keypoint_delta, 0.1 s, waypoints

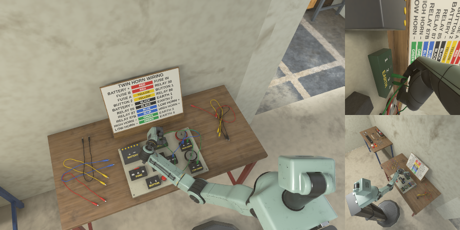R -10 1501 850, 70 61 39, -48 -1 88, 0, tips 22 43 129, 25 66 132, 8 52 84, -13 49 75. Base. Camera 1574, 2 83 56, 100 -3 0

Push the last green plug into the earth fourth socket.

R502507499501503495497503502t501510495i501489494m500500499r500500500 B500500500
